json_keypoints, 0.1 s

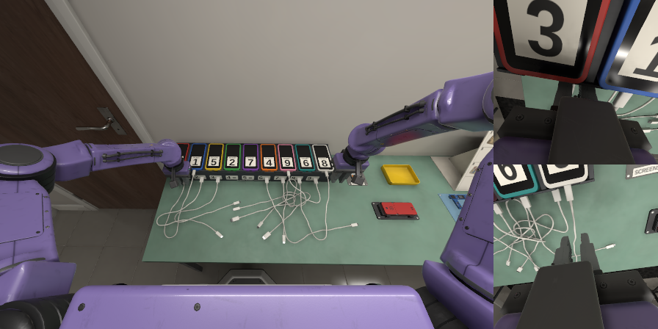R 472 -335 952, 0 0 -100, -2 -100 0, 18. L 523 272 840, 0 1 -100, -1 -100 -1, 15. Base. Head 0 55. Camera 122 0 1543, 57 0 -82, 0 -100 0
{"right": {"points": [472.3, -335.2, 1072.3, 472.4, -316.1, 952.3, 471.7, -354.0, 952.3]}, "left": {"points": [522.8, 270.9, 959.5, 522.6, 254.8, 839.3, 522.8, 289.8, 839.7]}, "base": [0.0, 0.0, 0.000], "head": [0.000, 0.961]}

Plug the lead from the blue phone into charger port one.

{"right": {"points": [472.3, -335.3, 1072.3, 472.3, -316.2, 952.3, 471.7, -354.2, 952.3]}, "left": {"points": [535.3, 270.8, 959.5, 535.6, 262.1, 839.4, 535.7, 282.3, 839.6]}, "base": [-0.1, 0.0, 0.000]}
